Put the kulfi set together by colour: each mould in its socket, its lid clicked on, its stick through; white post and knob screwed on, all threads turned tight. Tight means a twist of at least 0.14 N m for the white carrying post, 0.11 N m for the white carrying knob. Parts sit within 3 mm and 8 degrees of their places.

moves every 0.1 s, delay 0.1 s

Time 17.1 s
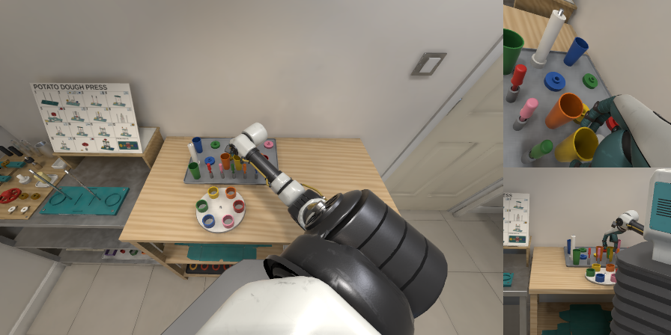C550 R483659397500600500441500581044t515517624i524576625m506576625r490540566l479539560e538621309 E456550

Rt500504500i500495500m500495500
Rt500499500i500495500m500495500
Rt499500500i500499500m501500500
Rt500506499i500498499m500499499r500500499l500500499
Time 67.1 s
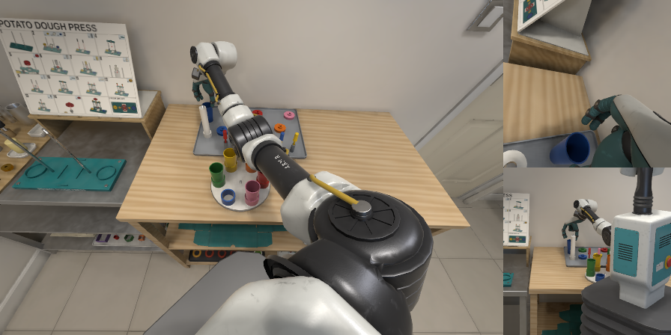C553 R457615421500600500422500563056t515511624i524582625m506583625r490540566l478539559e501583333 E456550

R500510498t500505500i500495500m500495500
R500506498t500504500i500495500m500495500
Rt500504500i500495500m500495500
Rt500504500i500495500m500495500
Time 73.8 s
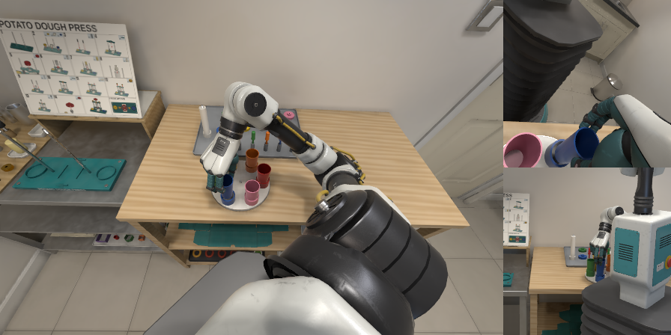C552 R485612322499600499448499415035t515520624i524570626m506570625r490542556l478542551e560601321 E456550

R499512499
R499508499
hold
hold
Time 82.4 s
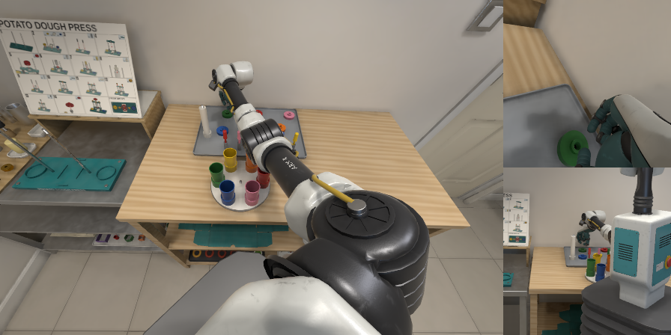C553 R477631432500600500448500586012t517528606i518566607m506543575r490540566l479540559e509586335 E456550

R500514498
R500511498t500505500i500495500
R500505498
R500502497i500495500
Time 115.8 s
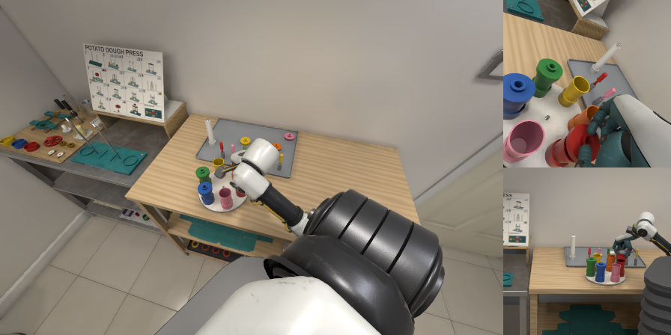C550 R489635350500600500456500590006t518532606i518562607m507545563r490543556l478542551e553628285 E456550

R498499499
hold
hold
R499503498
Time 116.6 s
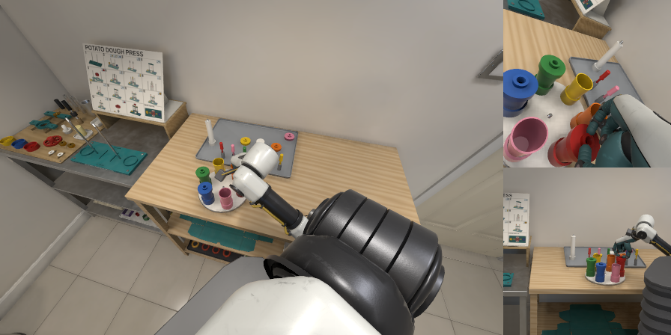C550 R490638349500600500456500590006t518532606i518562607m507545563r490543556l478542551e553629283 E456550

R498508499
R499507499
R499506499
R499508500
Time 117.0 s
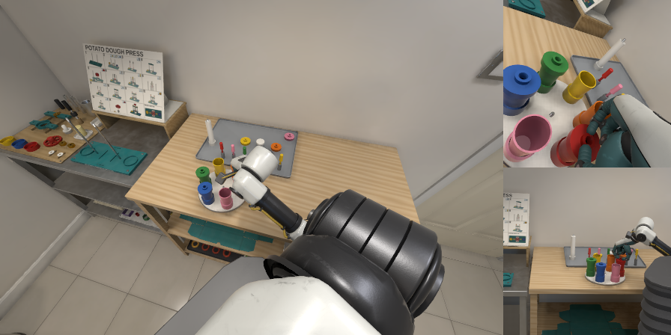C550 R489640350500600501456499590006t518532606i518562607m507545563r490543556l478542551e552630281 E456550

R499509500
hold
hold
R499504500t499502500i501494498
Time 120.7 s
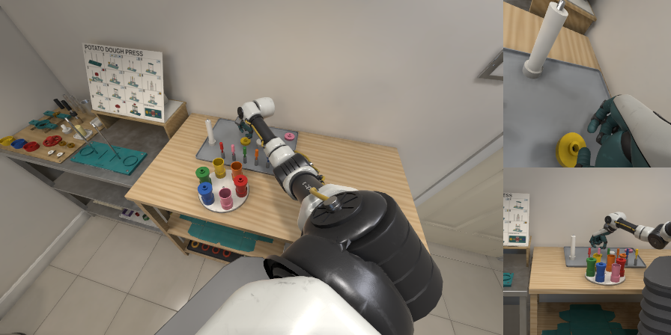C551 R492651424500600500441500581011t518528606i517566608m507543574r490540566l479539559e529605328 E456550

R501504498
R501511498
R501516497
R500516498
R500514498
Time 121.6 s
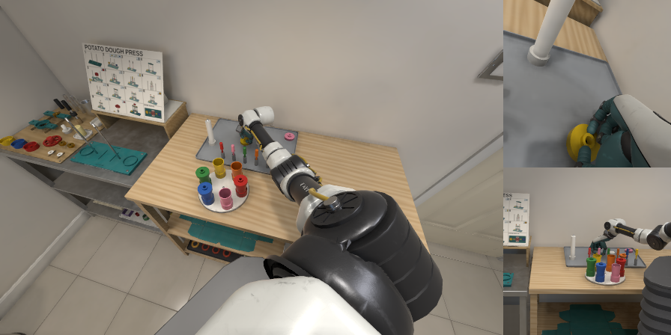C551 R493660424500600500441500581007t518531606i518563607m507543574r490540566l479539559e526606327 E456550

R500500498t500500499i500498499r500500499
Rt500503498i500496498m500500498r500500497l500500498
Rt500505498i501495498m500500497
Rm500500497r500500497l501500497
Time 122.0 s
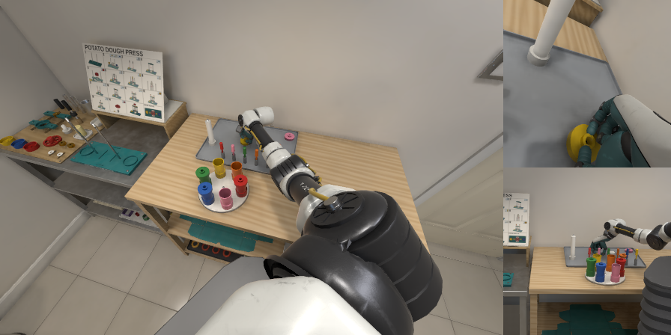C551 R492660424500600500441500581006t518531606i518562607m507543573r490540564l479539558e526606327 E456550

Rt501505498i501494498m500500497r500500497
Rm500500497l501501497
Rm500500497r500500497
Rm500500497l500500498
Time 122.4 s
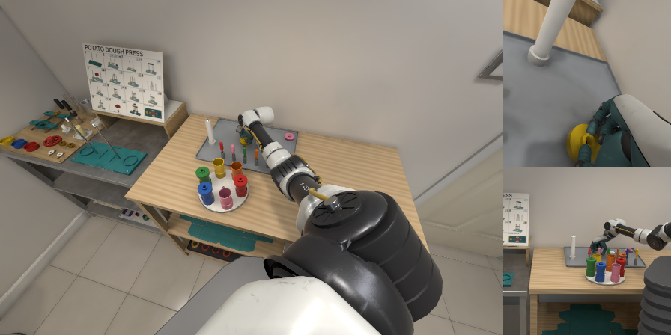C551 R492660424500600500441500581006t518532606i518562607m507543569r491540561l480540555e526606327 E456550

R501494498m500500497r499500497l500500498
R501485498
R500473498t499504498i501493497m500501497r500501498l500501498
R499465497501499500500
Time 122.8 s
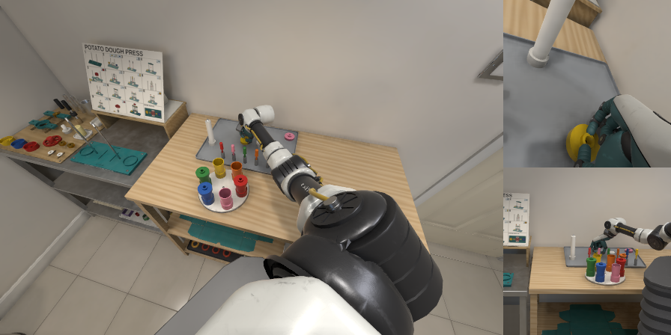C551 R493658423500600500441500581005t519532606i518562608m507543565r490540558l479540553e527606327 E456550

R497462493
R495463487500497500500m500501499r499501499l500501499
R490463478499495500500
R486463469500493500500
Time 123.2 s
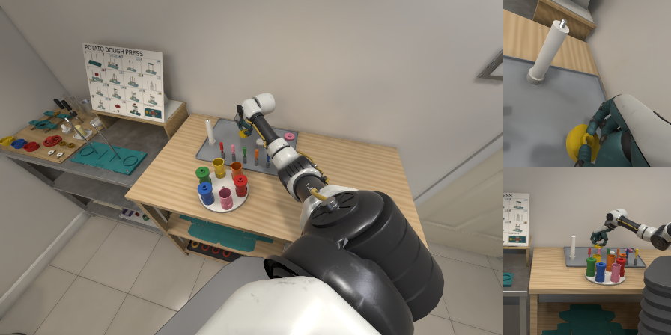C551 R491644421500600501439499579006t518532606i518562608m507545563r490541557l479541551e532606327 E456550

R482467462500492500500r500501499
R480471458499491500500
R479478456499491500500
R479487456499491500500
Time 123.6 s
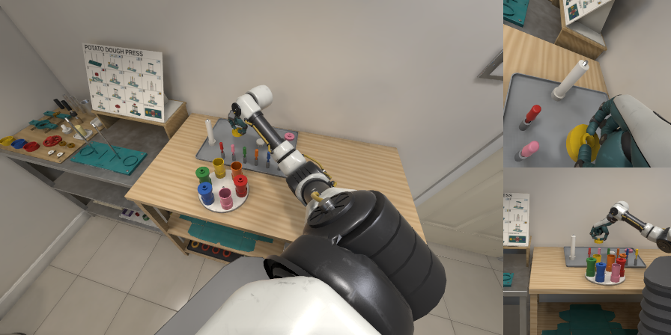C551 R484632407500600501431500573006t518532606i518562608m507545563r490542556l478541551e538609324 E456550

R479496456499491501500
R479500457499490501500
R478503456499490500500
R478504457500490500500
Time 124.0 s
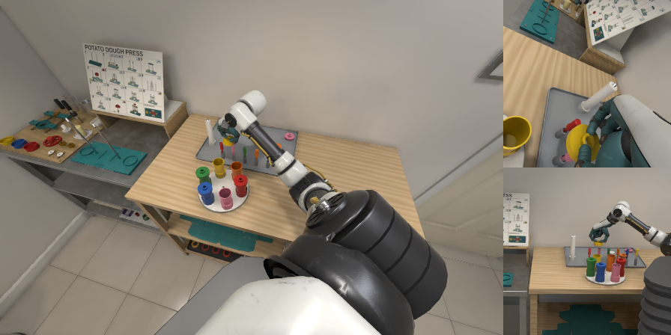C551 R476631390499600500423499563006t518532606i518562608m507545563r490542556l478541551e540614318 E456550

R480505460500491500500
R483504465499493500500
R487504472499494500500
R491504481
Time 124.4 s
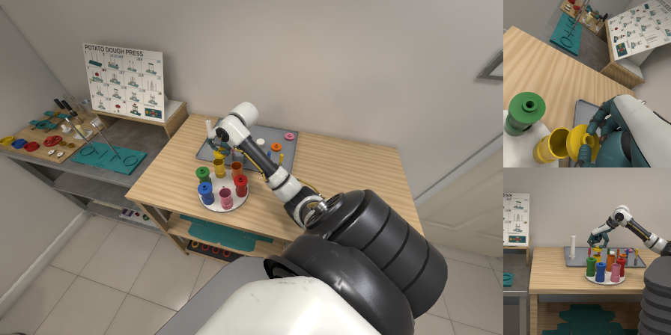C551 R469633376500600500416500555006t518532606i518562608m507545563r490542556l478541551e536620311 E456550

R495503489500498500500
hold
R499499498
hold
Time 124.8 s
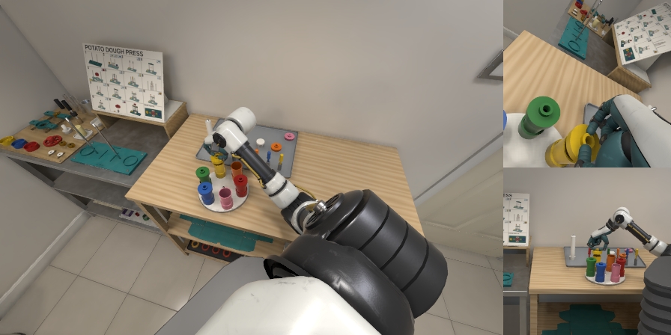C551 R467634372500600500415500552006t518532606i518562608m507545563r490542556l478541551e534623307 E456550

hold
R500503499
R501507499
R501510499
R500509499
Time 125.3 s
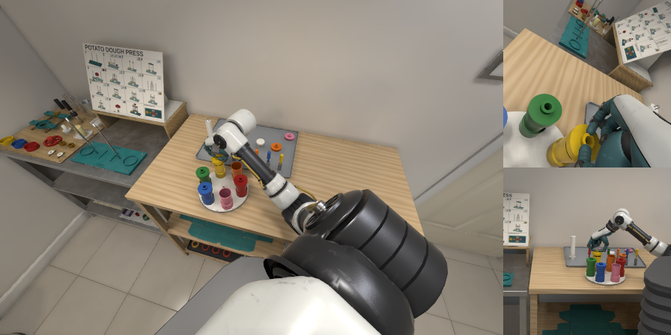C551 R467636372500600500415500552006t518532606i518562608m507545563r490542556l478541551e535623307 E456550

R499509498
R499508498
R499506499
R500506499
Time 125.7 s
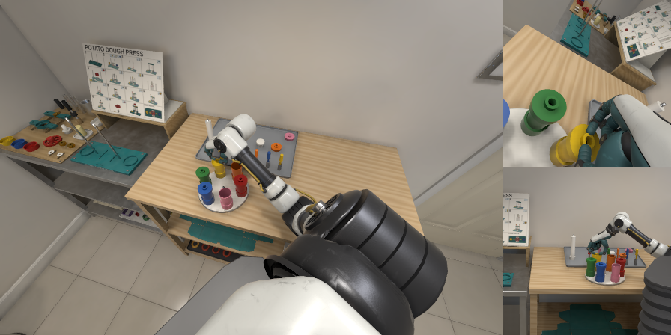C550 R467640372499600500415499552006t518532606i518562608m507545563r490542556l478541551e535624305 E456550

R501507499500500500500
R501508499
R500508499
Rt499503499r500501500
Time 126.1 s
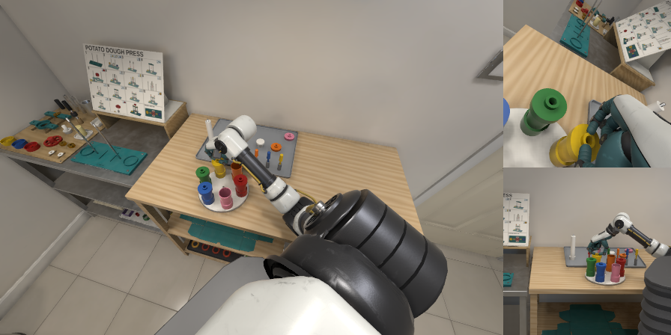C550 R467641373498600501415498552006t518532605i518562607m507545563r490542556l478541551e535624305 E456550

hold
hold
R500504499t500502500i501496499
R500501499t501500500i500499500r500499500
R500499499t500498500i500502500
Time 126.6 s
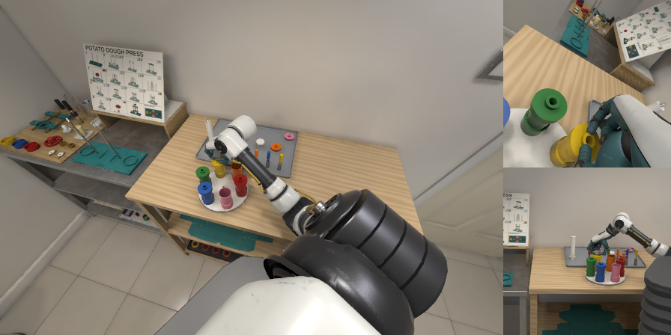C550 R467641373499600501415498552006t518532605i518562607m507545563r490543556l478541551e535624305 E456550

R500497499t500497500i500503500
R500492499
R500486499
R503485501t499499500i499501500m500499504r500500503l500500502
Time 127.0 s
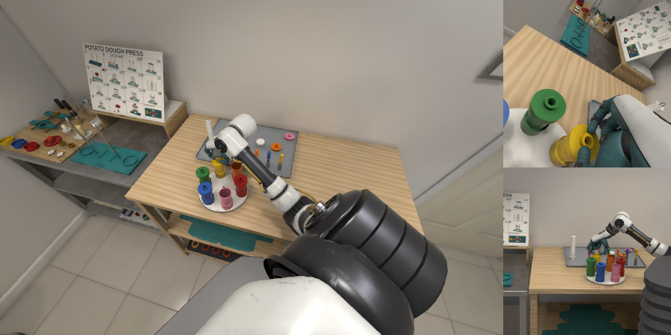C551 R467640372499600500415499552010t518529605i518565607m507545563r490542556l478541551e536624305 E456550

R508488505t499499501i499501501m500499506r500499504l500499503
R518492511500501500500m500500506r500497504l501498506
R527493517m500500506r500499505
R537494524500502500500m500500505r500500504l500500503
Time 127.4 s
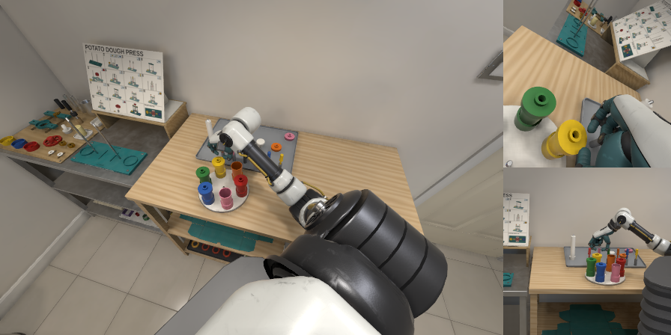C550 R471636374499600500415499553011t517528606i517566608m507544568r490541560l478540554e540621309 E456550

R543495528500503500500m499499504r500501503l500500502
R545496530500503500500r500500502l500500502
R545497530500503500500m500500501r500500502
R546498530500503500500
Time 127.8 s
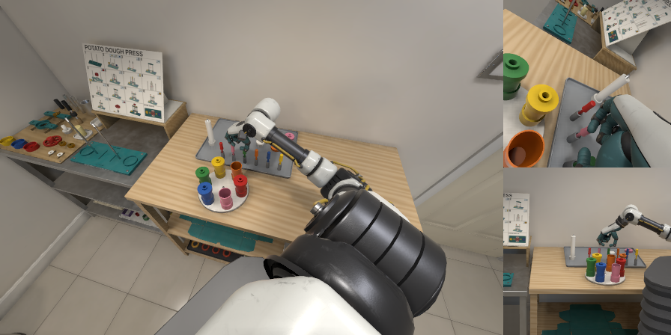C551 R486634385499600500417499555011t517528606i517566608m506543573r490541564l479539558e560607316 E456550

R545501530500503500500
R546506531500503500500
R546512530500503500500
R546517530501503500500
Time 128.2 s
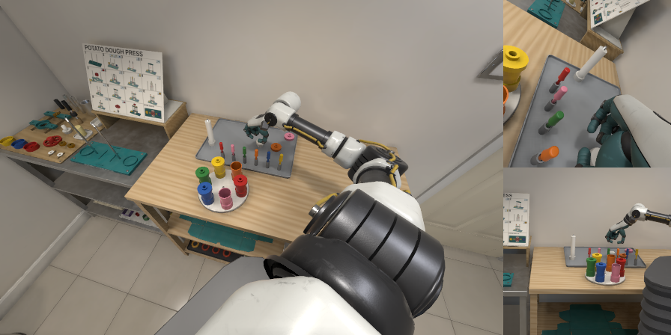C551 R506636398499600500419500559011t517528606i517566608m506544574r490541566l479539559e574590320 E456550

R545521530501503499500
R540523527
R533522522500502500500
R523521514
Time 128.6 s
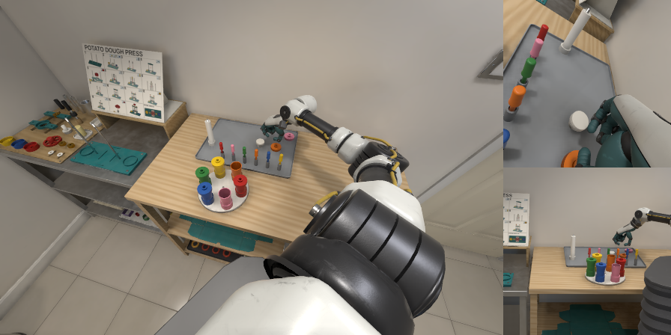C551 R523645410500600500421500561011t517528606i517566608m506544574r490541566l479539559e574588322 E456550

R514518508
R506510502
R502503500
R500498499
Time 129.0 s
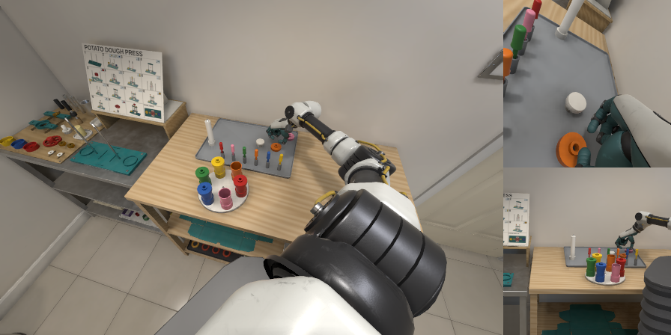C551 R529651413499600500422499562011t517528606i517566608m506544574r490541566l479539559e569592322 E456550

hold
hold
R500504499
R500511499
R499516499
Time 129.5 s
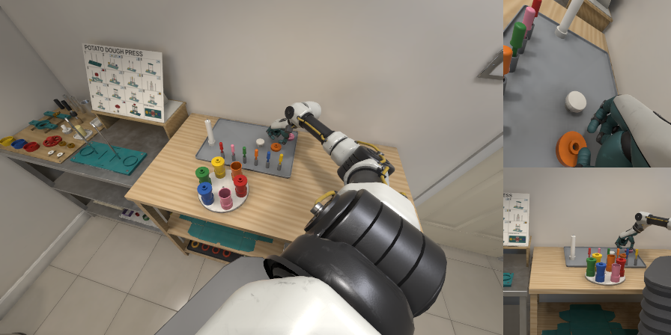C551 R529652413499600500422499562011t517528606i517566608m506544574r490541566l479539559e569593322 E456550

R499517499500501499500
R499514499
R499511498t500505500i501495500
R500506498
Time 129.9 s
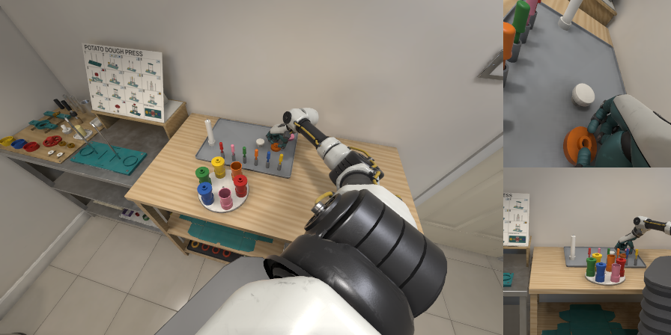C551 R529659413500600500422500563011t517528606i517566608m506544574r490541566l479539559e565597322 E456550

R500502498i500495500
Rt500498500i499500500
Rt500500499i500498499
Rt501503498i501496498m500500497r500500497l500500498
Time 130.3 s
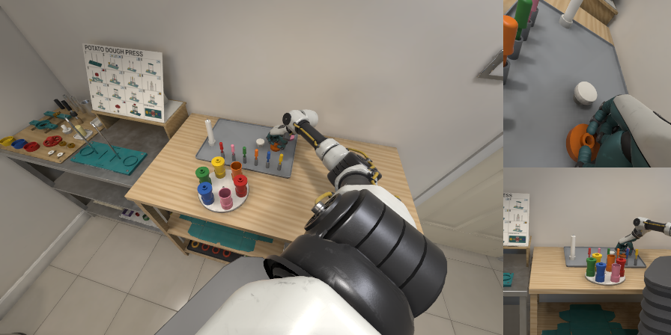C551 R529660414500600500422500563007t517530606i518562608m507544574r490541566l479539559e564598322 E456550

Rt501505498i501494498
Ri501495498m500500497r500500497l501500497
Rt500505498i501494498m500500497r500500497
Rm500500497l501501498
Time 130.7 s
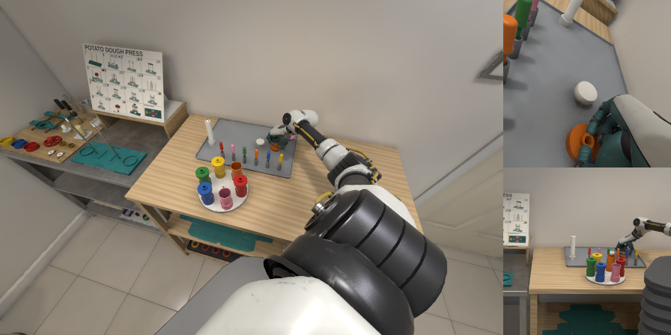C551 R529660414500600500422500563006t518531606i518561607m507544571r490540563l479539557e564598322 E456550

Rt500505498m500500497r500500497l500500498
Rm500500497r500500497l500500498
R499495498
R499485498m500500497r500501497l500501498
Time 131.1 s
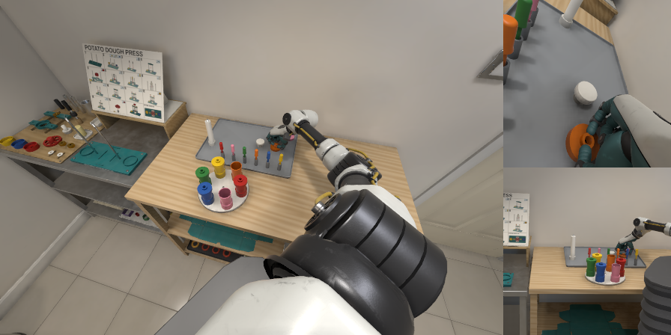C551 R529660414500600500422500563006t518532606i518562607m507544567r491540559l479540554e564598322 E456550

R497474498
R494467497
R487464493m500501498r499501499l500501499
R478462488
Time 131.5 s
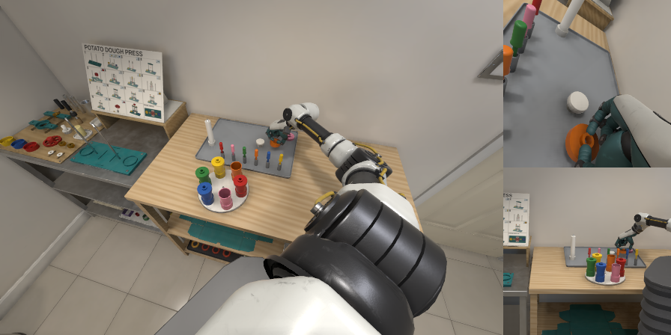C551 R527651413500600500422500563006t518532606i518562608m507544564r491541557l479541552e568594322 E456550

R469462483
R462463478
R459467474
R458471471
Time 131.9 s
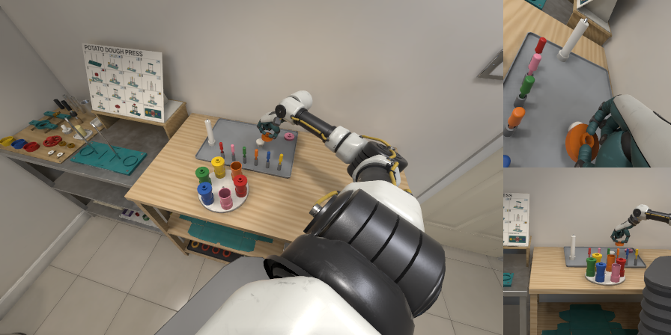C551 R515637406500600500422500563006t518532606i518562608m507545563r490542556l478542552e573588322 E456550

R461479467
R463487465
R466494463
R468499461
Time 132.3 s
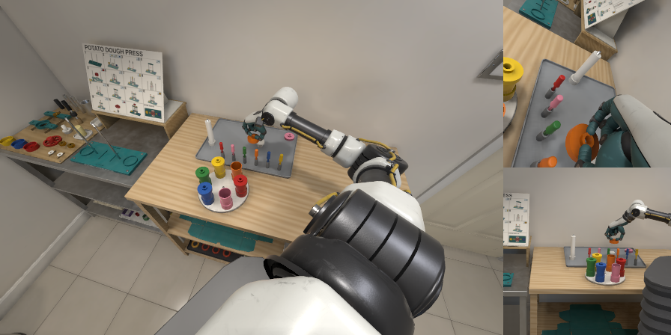C551 R502631396501600500422500563006t518532606i518562608m507545563r490542556l478542552e574590321 E456550

R471502458
R474504456
R478504458
R483505463
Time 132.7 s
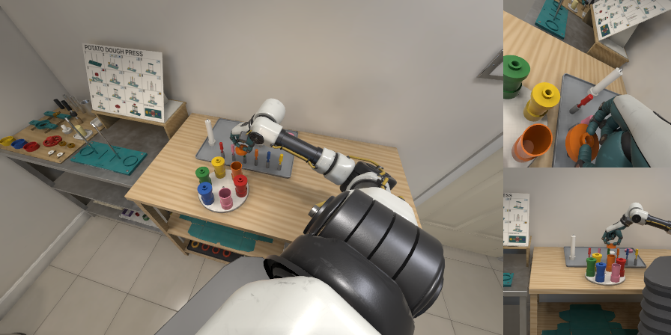C551 R489631378500600500422500563006t518532606i518562608m507545563r490542556l478542552e571599316 E456550

R487506471
R491506479
R495504488
R498501495
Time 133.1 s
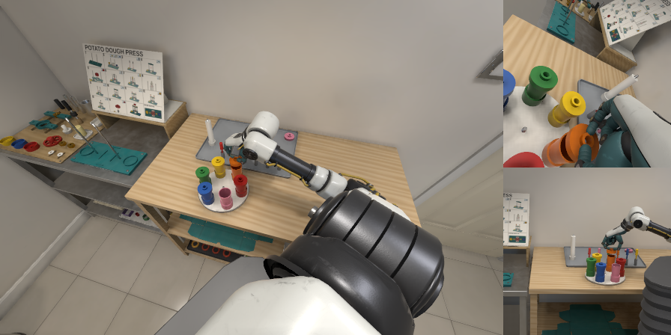C550 R485634368500600500422500563006t518532606i518562608m507545563r490542556l478542552e567609309 E456550

hold
R499499499
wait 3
R498499500
hold
hold
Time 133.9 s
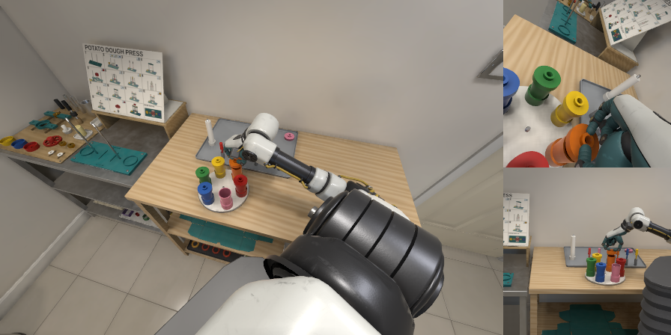C551 R485634367500600500422500563006t518532606i518562608m507545563r490542556l478542552e566610308 E456550

hold
R499503500
R500508500
R500511499500500501500
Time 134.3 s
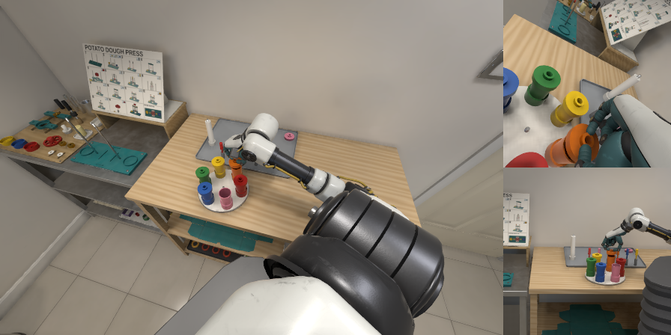C551 R485635368500600500422500563006t518532606i518562608m507545563r490542556l478542552e566611308 E456550

R500510499
R499508499
R499508499i501493496r500501499l500500499
R499507499
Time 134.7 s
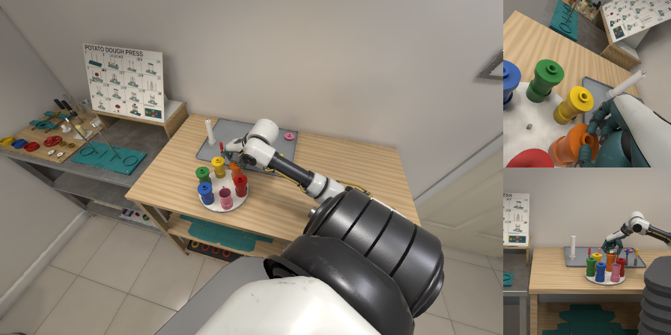C551 R485640368499600500422499563006t518532606i518562608m507545563r490542556l478542552e566612306 E456550

R499507499
R499508500
R499509500500500499500
Rt499503499
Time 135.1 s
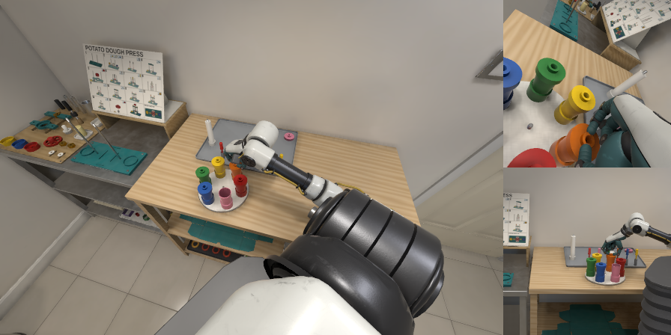C550 R484641368499600501422499563006t518532605i518562607m507545563r490543555l478542551e565614305 E456550

Rt500504499i501493498
hold
hold
R500504499t500502499i500496499
